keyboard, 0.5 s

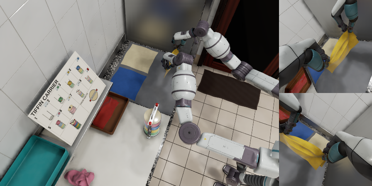R 281 1271 1158, -9 100 3, -93 -9 36, 0, tips 21 47 154, 30 63 155, 6 61 155. L 201 1273 978, -9 100 4, 59 8 -80, 0, tips 21 -48 152, 31 -62 155, 7 -60 153. Base. Camera 1519, 0 86 51, 100 0 0

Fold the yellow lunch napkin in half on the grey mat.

R> a30 r43 s72 i1 q4 L> a46 r43 s63 e3
